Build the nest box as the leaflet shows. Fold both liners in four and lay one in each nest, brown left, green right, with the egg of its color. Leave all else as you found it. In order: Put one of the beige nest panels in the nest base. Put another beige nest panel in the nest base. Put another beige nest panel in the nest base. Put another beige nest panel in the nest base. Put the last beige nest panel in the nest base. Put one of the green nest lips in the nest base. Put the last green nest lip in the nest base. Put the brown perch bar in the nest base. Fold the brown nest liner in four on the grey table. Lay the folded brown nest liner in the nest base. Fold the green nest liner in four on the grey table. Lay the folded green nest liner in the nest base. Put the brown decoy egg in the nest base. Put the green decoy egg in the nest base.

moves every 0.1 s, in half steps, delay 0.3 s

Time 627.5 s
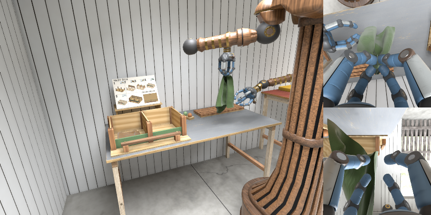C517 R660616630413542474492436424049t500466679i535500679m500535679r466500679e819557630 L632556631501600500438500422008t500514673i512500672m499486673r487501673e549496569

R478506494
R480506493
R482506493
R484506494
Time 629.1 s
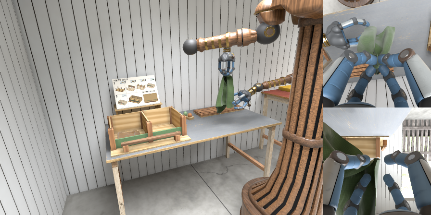C517 R647621627413542474492436424049t500466679i535500679m500535679r466500679e808562634 L631556632501600500438500422008t500514673i512500672m499486673r487501673e549496569

R501498497
hold
Rt500504500i496500500m500496500r505500500
Rt500505500m500495500
Rt500505500i495500500m500495500r506500500
Rt500505500i495500500m500495500r506500500
Rt500505500i495500500m500495500r506500500
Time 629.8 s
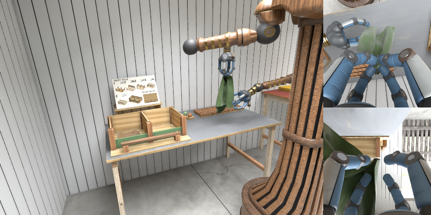C517 R647621627413542474492436424045t500468679i533500679m500533679r468500679e808562634 L632556631501600500438500422008t500514673i512500672m499486673r487501673e549496569

Rt500505500i495500500m500495500r506500500
Rt500505500i495500500m500495500r506500500
Rt500505500i495500500m500495500r506500500
Rt500505500i495500500m500495500r506500500
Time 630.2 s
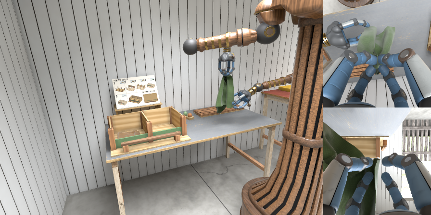C517 R647621627413542474492436424033t500474679i527500679m500527679r475500679e808562634 L632556631501600500438500422008t500514673i512500672m499486673r487501673e549496569

Rt500505500i495500500m500494500r506500499
Rt500505500i495500500m500494500r507500499
Rt500505500i494500500m500494500r506500500
Rt500505500i494500500m500494500r505500500
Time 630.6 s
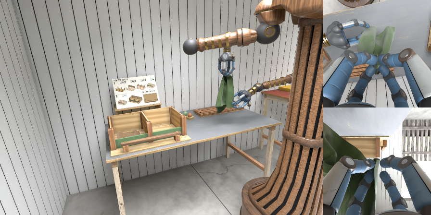C517 R647621627413542474492436424019t500481679i521500679m500520679r482500679e808562634 L632556631501600500438500422008t500514673i512500672m499486673r487501673e549496569

Rt500505500i494500500m500494500r506500500
Rt500505499i494500499m500493499r506500499
Rt500506500i493500499m500492499r508500501
Rt500507499i492500499m499490500r509501500
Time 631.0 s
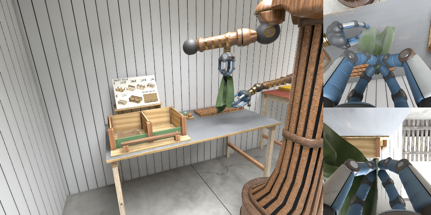C517 R647621627413542474492436424009t500486679i516500680m500515680r487500680e808562634 L632556631501600500438500422008t500514673i512500672m499486673r487501673e549496569

Rt500508498i496499498m499489499r510501498
Rt500511498m498490497
Rt500517492i479499488m498476487r523501488
Rt500528481i461499475m498457473r542501473
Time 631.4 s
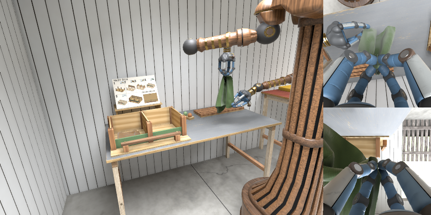C517 R647621627413542474492436424005t500488682i515501682m502513684r489499684e808562634 L632556631501600500438500422008t500514673i512500672m499486673r487501673e549496569

Rt500537470i449498459m497442456r557501456
Rm497442455r557501455
hold
hold
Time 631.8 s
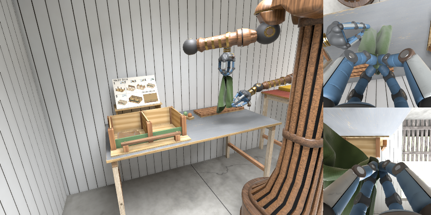C517 R647621627413542474492436424001t500490682i512502680m503511684r490498684e808562634 L632556631501600500438500422008t500514673i512500672m499486673r487501673e549496569

hold
hold
hold
hold
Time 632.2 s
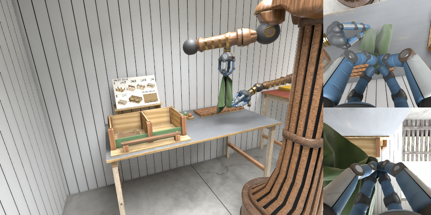C517 R647621627413542474492436424001t500489682i511501680m503510684r490497684e808562634 L632556631501600500438500422008t500514673i512500672m499486673r487501673e549496569

hold
hold
hold
hold
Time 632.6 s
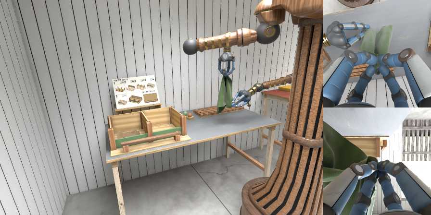C517 R647621627413542474492436424001t500489682i511501680m503510684r490497684e808562634 L632556631501600500438500422008t500514673i512500672m499486673r487501673e549496569

hold
hold
hold
hold
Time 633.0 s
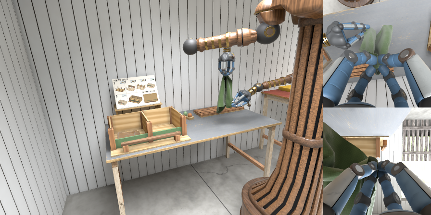C517 R647621627413542474492436424001t500489682i511501680m503510684r490497684e808562634 L632556631501600500438500422008t500514673i512500672m499486673r487501673e549496569

hold
hold
hold
hold
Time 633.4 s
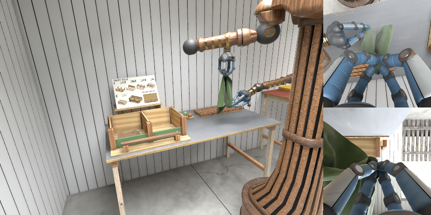C517 R647621627413542474492436424001t500489682i511501680m503510684r490497684e808562634 L632556631501600500438500422008t500514673i512500672m499486673r487501673e549496569

hold
hold
hold
hold
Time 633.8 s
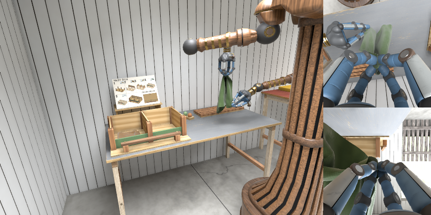C517 R647621627413542474492436424001t500489682i511501680m503510684r490497684e808562634 L632556631501600500438500422008t500514673i512500672m499486673r487501673e549496569

hold
hold
hold
hold
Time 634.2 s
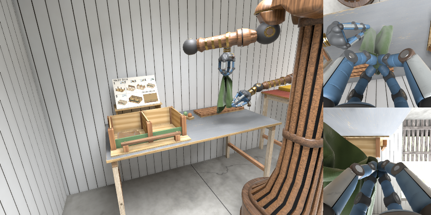C517 R647621627413542474492436424001t500489682i511501680m503510684r490497684e808562634 L632556631501600500438500422008t500514673i512500672m499486673r487501673e549496569

hold
hold
hold
hold
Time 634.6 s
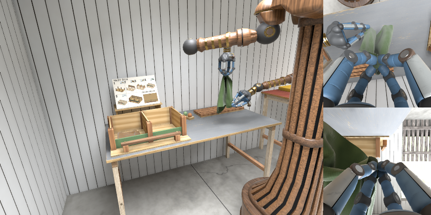C517 R647621627413542474492436424001t500489682i511501680m503510684r490497684e808562634 L632556631501600500438500422008t500514673i512500672m499486673r487501673e549496569

hold
hold
hold
hold
R504496500501500497500 L502498499501498502500
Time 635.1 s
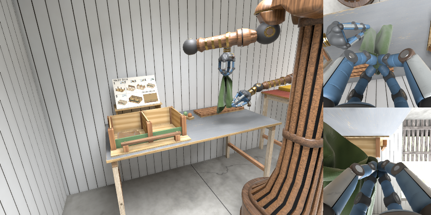C517 R647621627413542474492436424001t500489682i511501680m503510684r490497684e808562634 L632556631501600500438500422008t500514673i512500672m499486673r487501673e549496569

R508494503 L500498500
R516490513504502494500 L499498503
R525484522508504488500e509456537 L497500503503498501500
R532478530510504483500e515452535 L495500509505498502500
R536474535509506481500 L490500513507498501500
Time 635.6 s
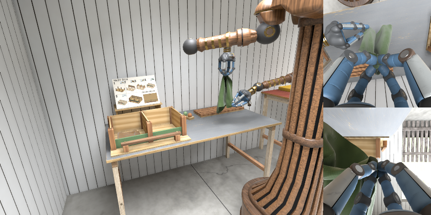C517 R648621627414543474491436423001t500489682i511501680m503510684r490497684e808560635 L631556632500600500438500421008t500514673i512500672m499486673r487501673e549496569

R538474538511506480500 L487500516508496503500
R538472538510506478500 L484502520510494504500
R538472538510506478500 L483504522510494504500
R536470539513506479500 L484506524512494502500
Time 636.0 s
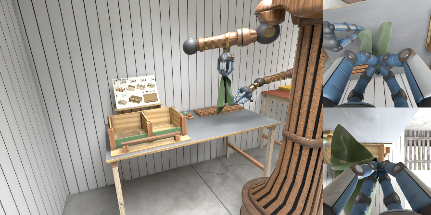C517 R654617634418554480481443420001t500489682i511501680m503510684r490497684e812551641 L630556634499600503439502421008t500514673i512500672m499486673r487501673e549496568

R533468538513506479500 L485508526512496502500
R533466536513506479500 L487512525510496504500
R533464536513504479500 L490514524510494504500
R533466536511504480500 L492516523512494502500
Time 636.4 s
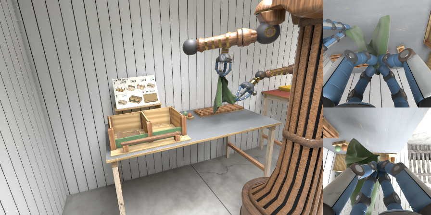C517 R663612643428568489469454417001t500490681i511501680m503510684r490497684e816545643 L626557640497599510443507418008t500514673i512500672m499486673r487501673e548497567

R531464537511504480500t500537472 L494516522512496502500e502510499
R530462535513504479500 L495518524510496502500e502506504
R528460536515504479500 L498518525510496502500e506514508
R526460537515504479500 L499520524510496502500e505520507
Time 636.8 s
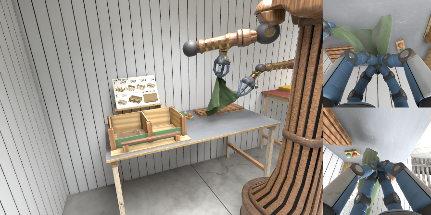C517 R670605652439579499459467415001t500490681i511501680m503510684r490497684e817537648 L623561646494598518446512417008t500514673i512500672m499487673r487501673e548500566

R526458535513504479500 L501520523512496502500e508518508
R526458535515502479500 L505520522510496502500
R523458534515502479500 L507520521510496502500
R521458535515502479500 L507520521509498501500
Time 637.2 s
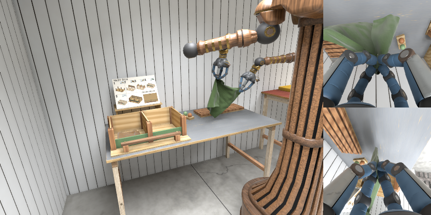C517 R677597661452587509453483414001t500490681i511501680m503510684r490497684e815525656 L622565652492597524448516416008t500514673i512500672m499487673r487501673e549502567

R519454535515502479500 L509520520509498501500
R517452534515502479500 L509518520507496501500
R516454532517502478500 L507514517507496501500
R516456532515502479500 L505512513507498501500
